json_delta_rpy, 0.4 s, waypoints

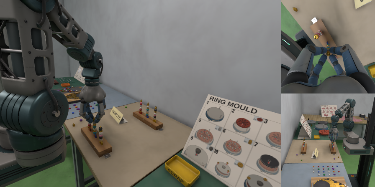R 298 -11 127, 0 0 -100, 24 -97 0, 17, tips 0 -18 157, 19 0 157, 0 19 157, -18 0 157. Base. Camera 79 -560 442, 64 71 -31, 76 -65 7

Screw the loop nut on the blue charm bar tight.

{"arm": {"position": {"x": 0.3, "y": -0.1, "z": 0.3}, "rotation": {"roll": -0.1, "pitch": 0.4, "yaw": 55.9}, "thumb": {"thumb_x": 0.0, "thumb_y": -0.2, "thumb_z": -0.7}, "index": {"index_x": 0.1, "index_y": 0.0, "index_z": -0.3}, "middle": {"middle_x": 0.0, "middle_y": -0.5, "middle_z": -0.4}, "ring": {"ring_x": -0.8, "ring_y": 0.0, "ring_z": -0.1}}, "base": {"forward": 0.0, "left": 0.1, "turn_left": 0.0}}
